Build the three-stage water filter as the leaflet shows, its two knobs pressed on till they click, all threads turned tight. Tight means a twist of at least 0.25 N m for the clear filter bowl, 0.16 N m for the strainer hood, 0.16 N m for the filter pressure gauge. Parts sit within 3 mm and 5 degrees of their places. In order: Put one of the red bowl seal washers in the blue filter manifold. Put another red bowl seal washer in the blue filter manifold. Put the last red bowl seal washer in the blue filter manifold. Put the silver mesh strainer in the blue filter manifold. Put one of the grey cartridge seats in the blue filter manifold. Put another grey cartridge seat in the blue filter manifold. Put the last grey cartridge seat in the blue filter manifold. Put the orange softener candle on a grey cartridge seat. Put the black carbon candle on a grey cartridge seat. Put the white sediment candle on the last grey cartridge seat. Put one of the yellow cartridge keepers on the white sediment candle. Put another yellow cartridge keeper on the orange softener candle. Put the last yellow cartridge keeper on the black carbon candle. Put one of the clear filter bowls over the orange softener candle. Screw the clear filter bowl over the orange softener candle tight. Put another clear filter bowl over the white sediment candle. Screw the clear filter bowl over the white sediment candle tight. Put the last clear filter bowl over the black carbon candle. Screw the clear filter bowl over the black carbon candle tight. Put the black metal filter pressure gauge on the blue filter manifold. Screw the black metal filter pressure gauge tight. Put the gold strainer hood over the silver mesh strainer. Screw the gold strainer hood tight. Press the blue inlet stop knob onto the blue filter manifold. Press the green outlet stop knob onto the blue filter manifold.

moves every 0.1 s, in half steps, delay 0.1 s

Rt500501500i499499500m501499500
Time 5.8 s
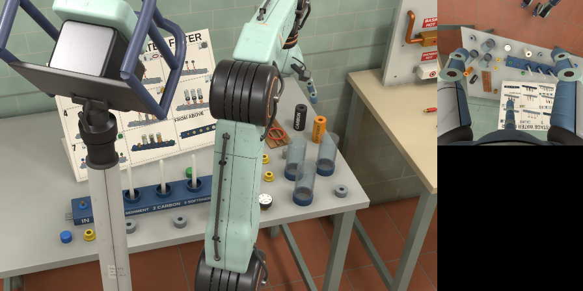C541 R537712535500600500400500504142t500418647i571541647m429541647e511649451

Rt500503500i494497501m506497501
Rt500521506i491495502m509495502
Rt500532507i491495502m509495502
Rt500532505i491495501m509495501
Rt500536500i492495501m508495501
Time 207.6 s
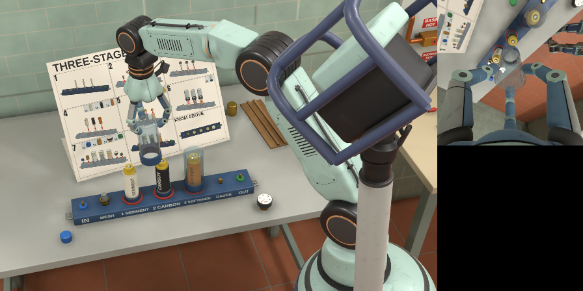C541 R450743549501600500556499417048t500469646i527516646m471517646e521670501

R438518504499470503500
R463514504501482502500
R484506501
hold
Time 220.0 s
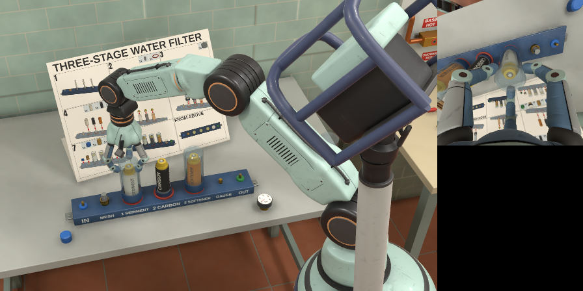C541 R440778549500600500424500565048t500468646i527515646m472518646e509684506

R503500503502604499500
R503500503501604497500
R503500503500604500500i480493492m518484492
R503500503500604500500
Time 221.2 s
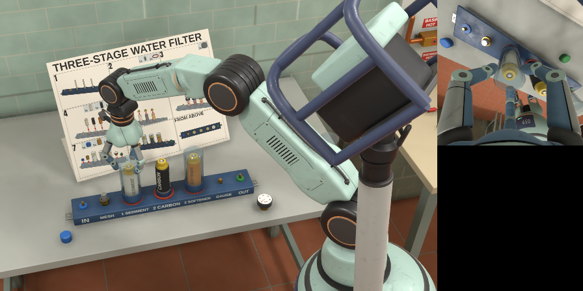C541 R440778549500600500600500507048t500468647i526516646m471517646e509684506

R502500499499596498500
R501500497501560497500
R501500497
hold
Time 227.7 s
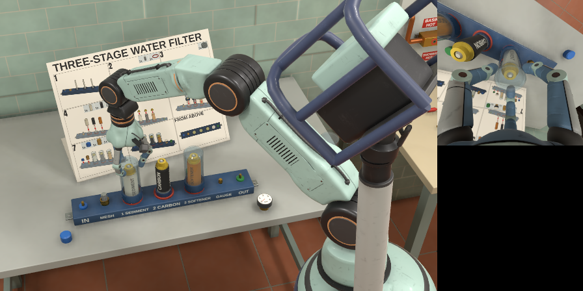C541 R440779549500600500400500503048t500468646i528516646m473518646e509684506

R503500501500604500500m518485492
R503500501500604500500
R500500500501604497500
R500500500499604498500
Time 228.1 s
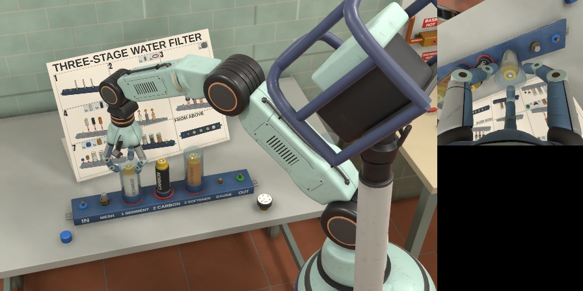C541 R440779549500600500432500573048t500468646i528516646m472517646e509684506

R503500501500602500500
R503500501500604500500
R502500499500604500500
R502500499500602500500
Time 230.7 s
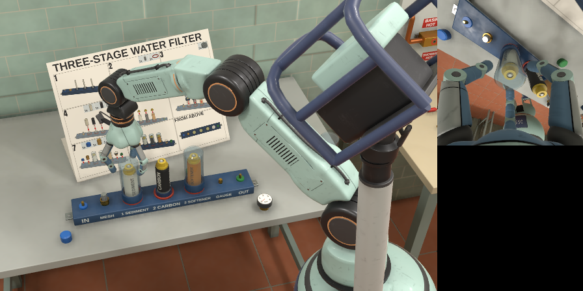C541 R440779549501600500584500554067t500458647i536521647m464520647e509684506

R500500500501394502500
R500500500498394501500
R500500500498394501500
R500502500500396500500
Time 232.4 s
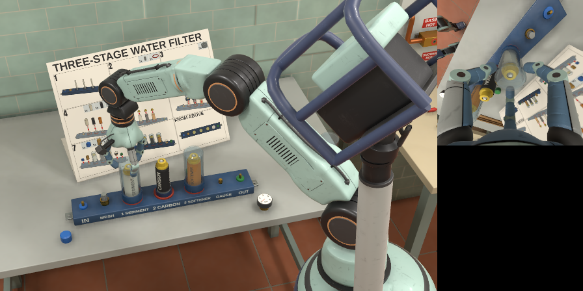C541 R440779549500600500458500591052t500466647i530517647m471517647e509684506

R500500500500566500500t500506498i491495497m507496497
R500500500500576500500t500512496i483491493m514491494
R500500500502578499500t500517494i477488490m519488491
R500500500502580499500i478489491
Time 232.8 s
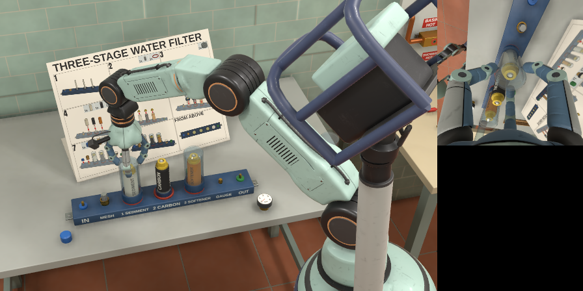C541 R440779549500600500505500600049t500467647i529516646m473516646e509684506

R500500500500576500500i479489492
R500498500500558500500
R500498500500538500500
R500498500500530500500
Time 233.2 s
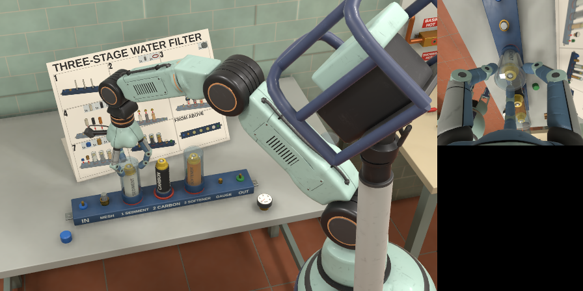C541 R440779549500600500552500586049t500468646i528516646m473516646e509684506

R501498502500530500500
R501498502502530499500
R500498500502530499500
R502498499500530500500
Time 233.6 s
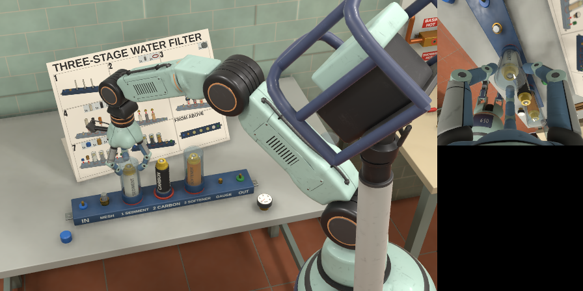C541 R440779549500600500570500571049t500467646i528516646m472516646e509684506

R502498499500530500500
R501498502500530500500
R501498502500530500500
R500498500500530500500i479490492m518487493
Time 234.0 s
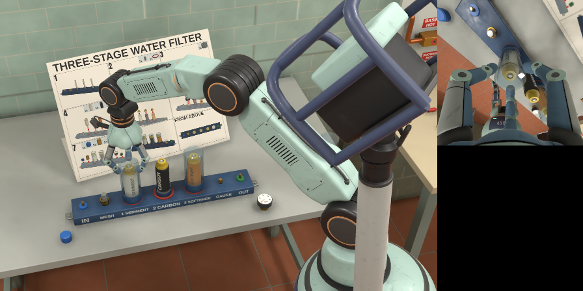C541 R440779549500600500584500554049t500467646i528515646m473517646e509684506

R500498500500530500500
R501498502500530500500
R501498502502530499500i477493491m516485492
R501498502502524499500
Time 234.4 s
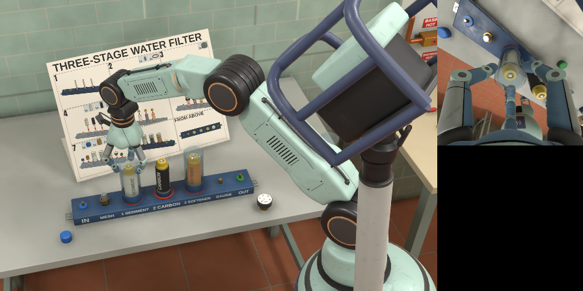C541 R440779549500600500594500534048t500467646i530513647m475518646e509684506

R501498502500516500500i475495491m514483492
R500500500500494500500
Ri474497491m513481492
hold
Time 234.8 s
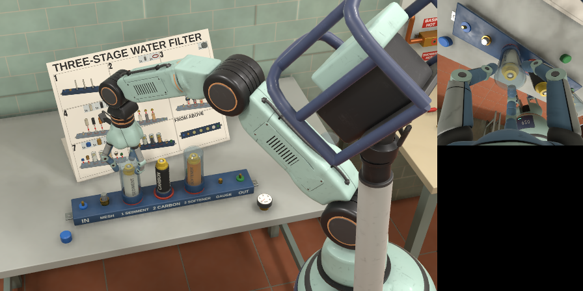C541 R440779549500600500595500532048t500468646i530514647m474518646e509684506

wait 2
Rt500508498i488497497m508492497
Rt500501500i499500500m501500500
Rt500498500i502501500m498501500
Rt500496500i503502500m496501500
Rt500492500i506505500m491503500
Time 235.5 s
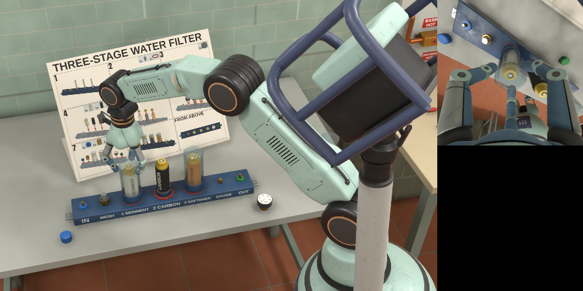C541 R440779549500600500595500531054t500465647i532515647m472519647e509684506

Rt500492500i505506500m491502500
Rt500496500i503505500m494501500
R500498500t500498500i502503500m496501500
R503482501500498500500t500499500
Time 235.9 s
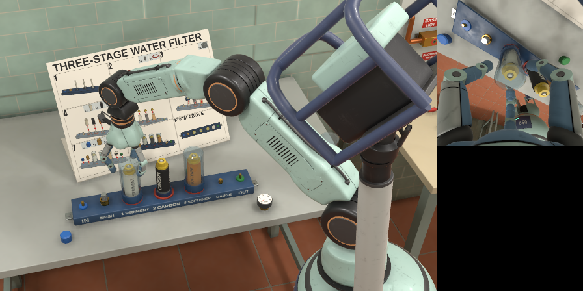C541 R440779549500600500595500531067t500458647i536520647m464521647e509684506

R508464504500494500500
R523454507500486500500
R542454511500478500500
R568464519500468500500
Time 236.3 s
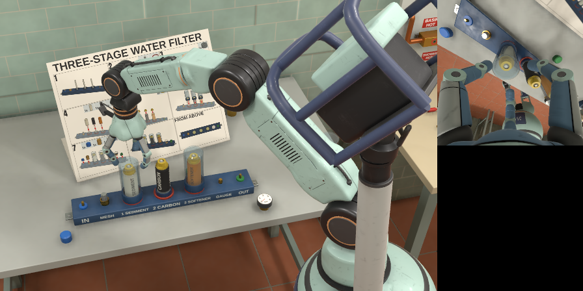C541 R445770550500600500591500541069t500458647i537521647m463522647e514678505

R587480526500462500500
R598492528499456498500
R603498529499450498500
R604498528499446498500
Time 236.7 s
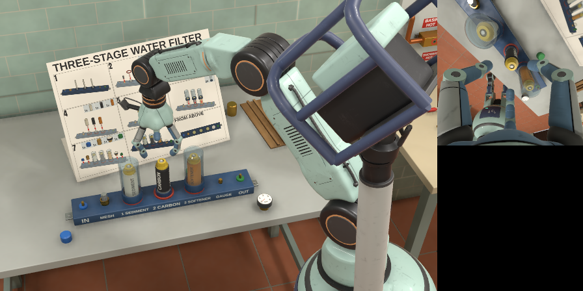C541 R466767556500600500573500568069t500458647i537521647m463522647e526668504

R603498529500444500500
R603500529500444500500
R603502529499446498500
R603500531499444498500
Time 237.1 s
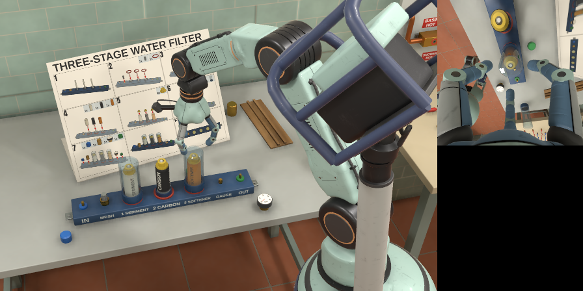C541 R489767562499600500539500592069t500458647i537521647m463522647e538661503

R601500529499444498500
R603502529499446498500
R603504529499446498500
R601506529502444499500
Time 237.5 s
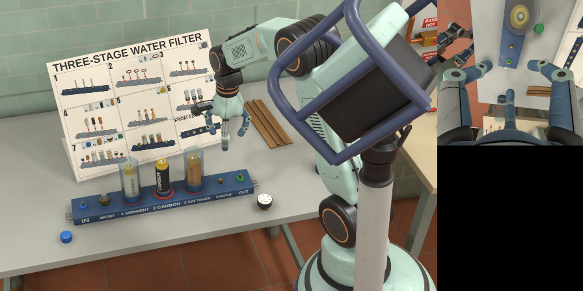C541 R512768568499600499499501600069t500458647i537521647m463522647e546658503

R601510529502444499500
R603512529499444498500
R603514529499444498500
R601514529499446498500
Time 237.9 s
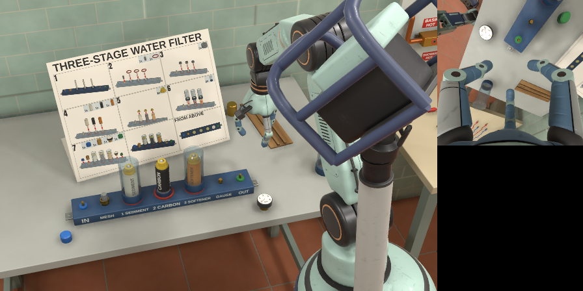C541 R535770574499600500458500591069t500458647i537521647m463522647e553657505

R601514529502446499500
R603514531502444499500
R601514529499446498500
R601514529499450498500
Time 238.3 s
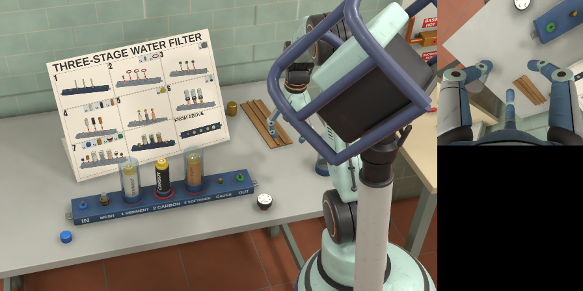C541 R558773579499600500425500566069t500458647i537521647m463522647e560658511

R598514528501456497500
R591512526502464499500
R580512524500472500500
R561512518499480498500
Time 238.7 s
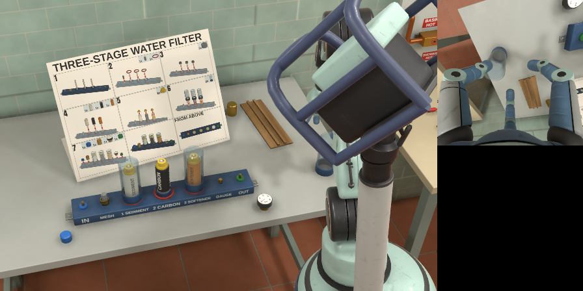C541 R578776585499600500410499543069t500458647i537521647m463522647e568660517

R540512512501488497500
R519506506
hold
hold
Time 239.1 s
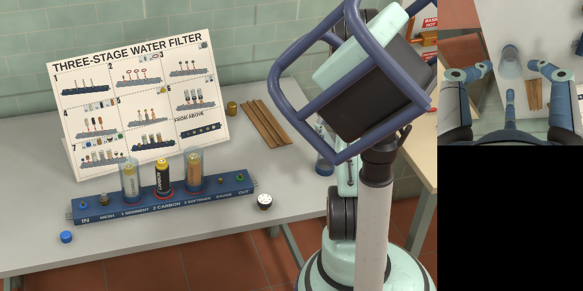C541 R584778586500600500407500538069t500458647i537521647m463522647e570661519

hold
R497512503
R498526507
R498536507
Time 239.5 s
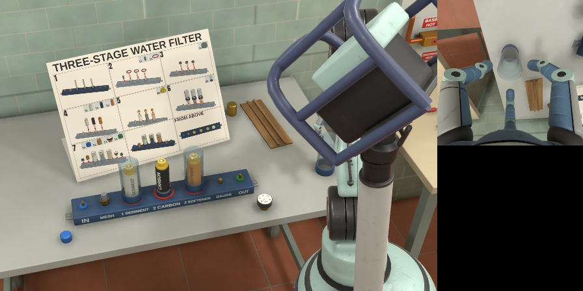C541 R583781587500600500408500538069t500458647i537521647m463522647e570662521

R499538503
R500532500
R500522500
hold
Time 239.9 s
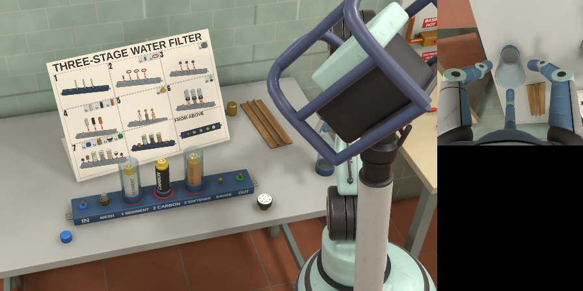C541 R583788587500600500408500538069t500458647i537521647m463522647e570665525

R500502500
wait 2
Rt500505500i495498500m504497500
hold
Rt500505500i495498500m504497500
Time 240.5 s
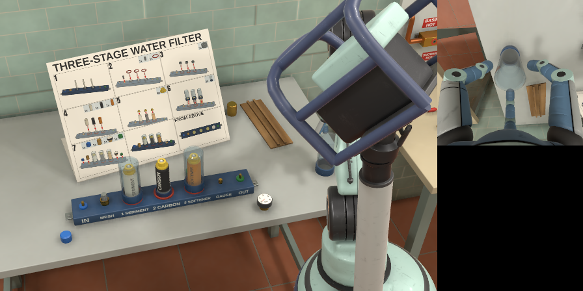C541 R583788587500600500408500538063t500461647i534520647m465520647e570665525

Rt500505500i495497500m504498500
Rt500505500i495497500m504498500
Rt500505500i495497500m505498500
Rt500505500i495497500m504497500
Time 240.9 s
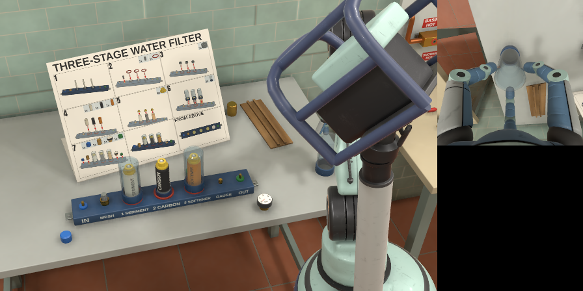C541 R583788587500600500408500538053t500466647i529517647m469518647e570665525

Rt500500499i499499500m501499500
Rt500506498i492495497m507496498
Rt500512496i485491494m515492495
Rt500517495i479488491m520488492
hold
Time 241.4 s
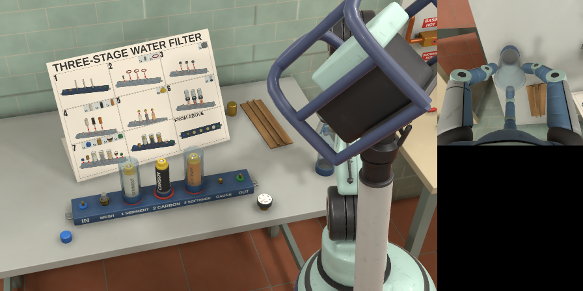C541 R583788587500600500408500538049t500468646i527516646m471517647e570665525

R497498499500498500500i481489492
R485486494500494500500
R469470489500488500500
R444456483500478500500
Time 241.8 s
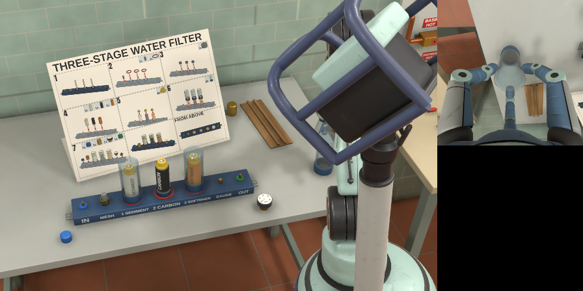C541 R580785586500600500406500534049t500468646i527516646m471517646e569663522

R420450476500468500500
R408446472500456500500
R408448470498446501500
R406448472498438501500
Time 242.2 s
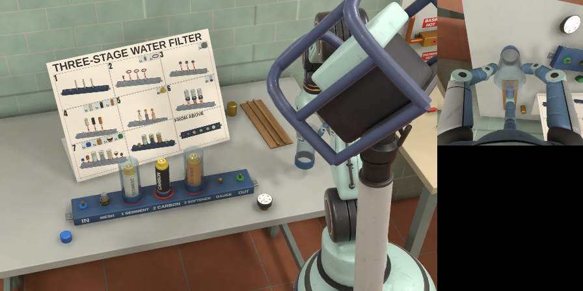C541 R561773581501600500400501502049t500468646i527516646m471517646e561658511

R404446473498434501500
R406446472499434503500
R408448472499432503500
R406446472499432503500
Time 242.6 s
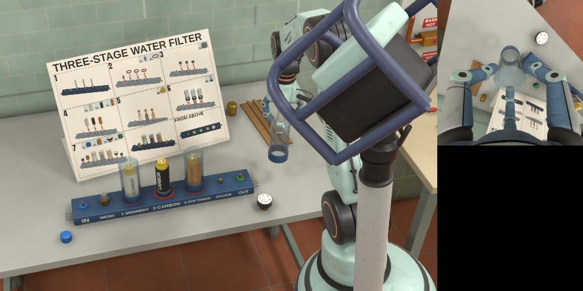C541 R540762575501600500412501452049t500468646i527516646m471517646e556654502

R407444474499434503500
R407444474500434500500
R409442474500432500500
R407444474499432503500
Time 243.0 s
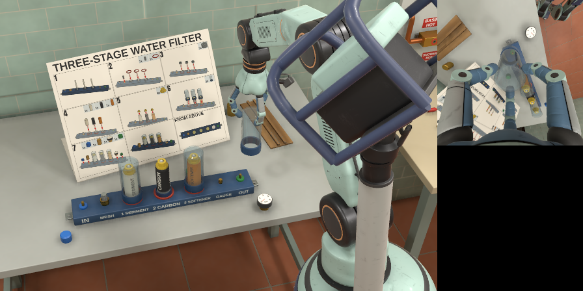C541 R519749570501600500447501415048t500468646i526515646m471518646e552653496

R407448474499432503500
R403458474498434501500
R397468471498434501500i484490493m518485492
R394480472499432503500
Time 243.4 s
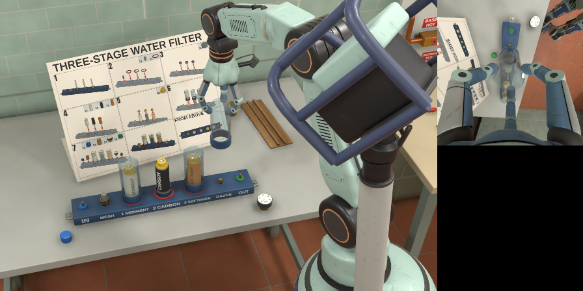C541 R497739564501600500496500400048t500468646i526515646m472518646e546655496

R393488471499434503500
R393498471499438503500
R396506472501442502500
R409518476501452502500i484491494m517484492
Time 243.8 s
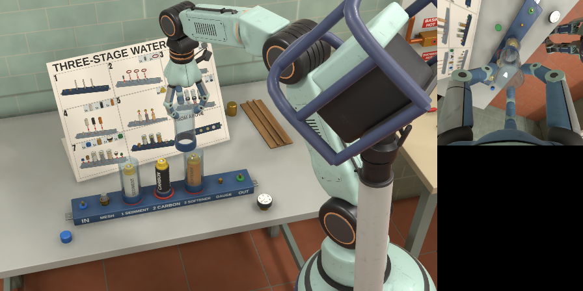C541 R473738558501600500543500410048t500467647i526515646m472518646e535661499

R430530479499462503500
R456536489499474503500
R482532496500486500500
R495518497
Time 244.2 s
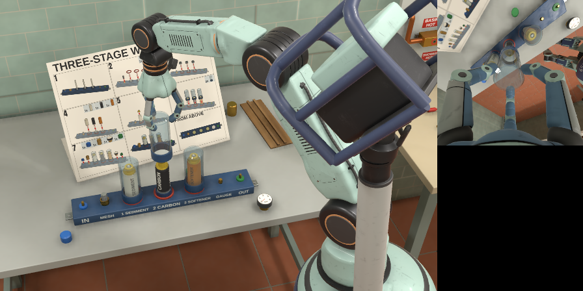C541 R462745555501600500561499421048t500467647i525515646m471517647e528665501

R500506500501498502500
hold
Rt500516494m517484491
hold
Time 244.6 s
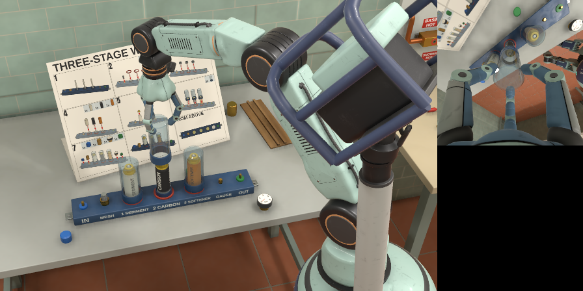C541 R462746555500600500562500422048t500467647i525515646m471517646e528665501

R502508499
R504518499
R502522499i486492494
R500526500
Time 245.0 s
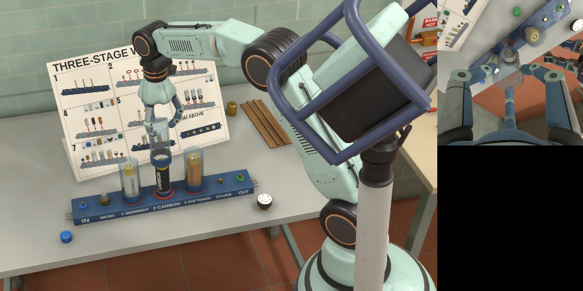C541 R463750555500600500562500422048t500467647i524515646m470516646e528665501

R500540500
R500554500
R500570500i487491495m518484492
R500578500
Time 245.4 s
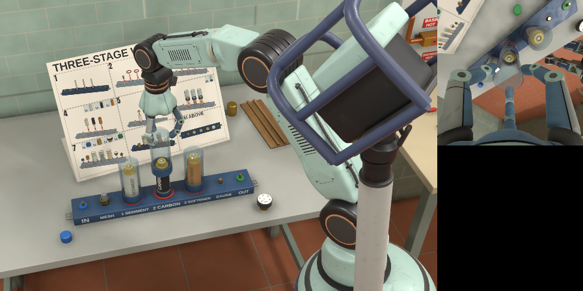C541 R463761555500600500562500422048t500467646i524515646m470516646e526668503

R502570499
R502558499
R500542500
R499528498i488491495m518485492
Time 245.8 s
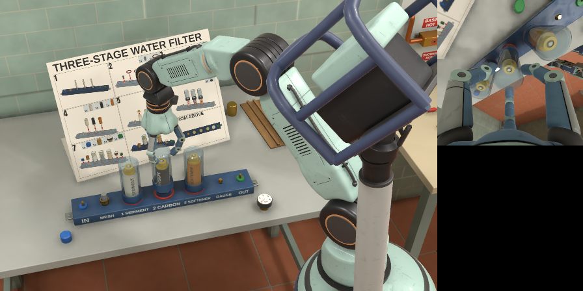C541 R463775555500600500562500422048t500466646i524515646m470516646e522672506

R499512498
Rt499517494i488491495m519484491
hold
hold
R500502500500502500500
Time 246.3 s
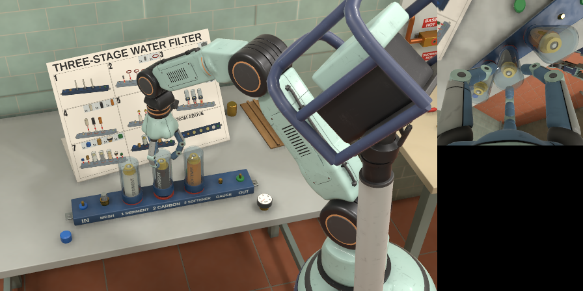C541 R463776555500600500562500421048t500467646i525515646m470516646e522672506

R500502500500506500500
R500500500500516500500
R499500498500528500500t499517494i489491495
R499502498500550500500
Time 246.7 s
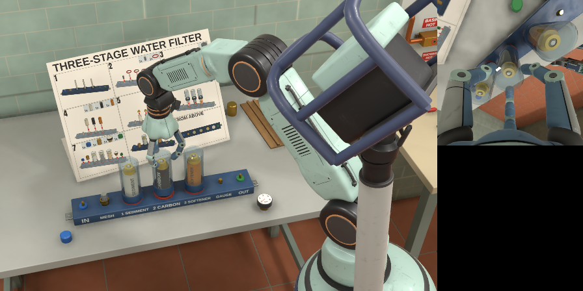C541 R463776555500600500552500414048t500466646i525514646m470516646e522672506

R500502500498580501500
R498500501500600500500
R499500503499608498500
R501500502500610500500t499517495i489492496m517484492
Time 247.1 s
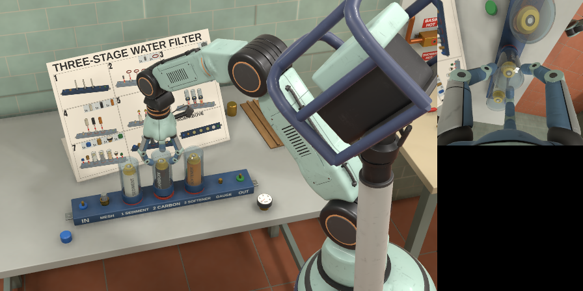C541 R463776554500600500485500401048t500467646i525514646m470517646e522672506

R501502504500608500500
R501502504500608500500
R501500504500608500500
R501502504500608500500
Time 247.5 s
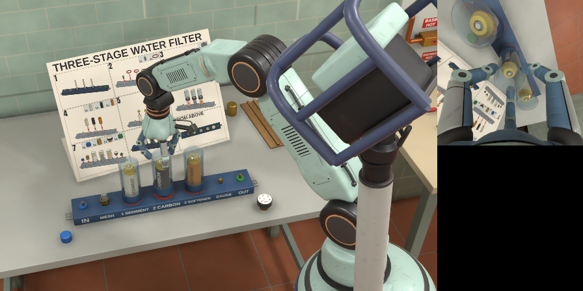C541 R462776554500600500418500443048t500468646i526515647m471518646e522672506

R503502503500610500500t499516494m517482491
R504500505499608498500
R504500505499608498500t499517494m516481492
R506502504502608499500
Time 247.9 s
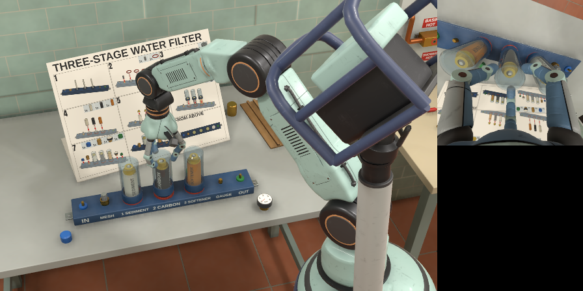C541 R462776554500600499402500522048t500468646i527515647m472519646e522672506

R506502504502608499500t499515495i488492495m516480491
R506500504499608498500
R508500504499608498500
R507502502501608497500
